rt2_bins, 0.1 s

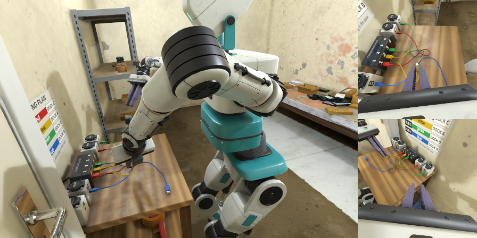R 461 -301 182, 48 52 -71, 74 -68 0, 19. L 456 67 66, 22 -59 -78, -94 -35 0, 11. Base. Camera 347 692 511, -13 -90 -41, -98 17 -7

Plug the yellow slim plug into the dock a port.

0 128 128 128 128 128 128 217 130 132 128 128 128 137 255 128 128 128
